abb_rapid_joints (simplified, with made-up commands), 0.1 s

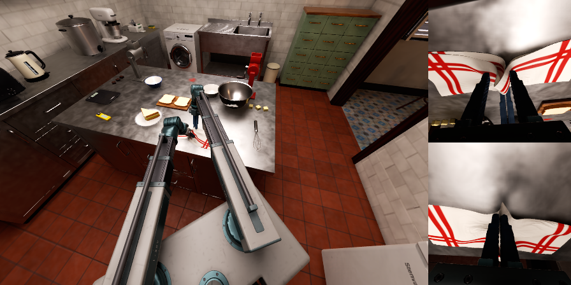R joints 13 147 150 12 -106 -143, 677 -263 18, -23 25 -94, -74 -67 0, 2. L joints -30 78 79 11 -62 -22, 612 -199 37, 33 -38 -87, 76 65 0, 34. Torso joints 654. Camera 28 -38 699, 54 -31 -78, -49 -87 0
T_ROB_R: MoveAbsJ [12.7,147.0,150.0,11.8,-106.0,-143.3], v10, fine, tool0;
T_ROB_R: g_MoveTo 2.4;
T_ROB_L: MoveAbsJ [-30.0,78.0,79.0,10.7,-61.6,-22.2], v10, fine, tool0;
T_ROB_L: g_MoveTo 34.3;
Set_torso [654.1];

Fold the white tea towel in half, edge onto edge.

T_ROB_R: MoveAbsJ [13.1,145.3,148.3,12.9,-105.3,-144.0], v80, fine, tool0;
T_ROB_R: g_MoveTo 4.4;
T_ROB_L: MoveAbsJ [-30.5,79.0,79.9,8.7,-61.6,-21.6], v80, fine, tool0;
T_ROB_L: g_MoveTo 25.3;
